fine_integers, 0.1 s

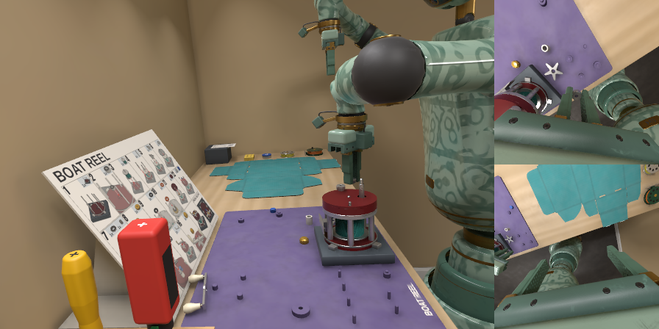R 391 -238 371, 0 0 -100, 0 -100 0, 110. L 368 125 116, 1 -1 -100, -69 -73 0, 16. Base. Camera 446 907 358, 21 -95 -24, -98 -19 -10
39141,-23756,37084,-31400,-1,27,11000,36752,12465,11589,29128,-11589,186,1626,0,0,0

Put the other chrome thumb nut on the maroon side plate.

39128,-23758,37085,-31407,0,24,11000,37461,17863,15806,30563,-7131,-16,818,2,-13,-1
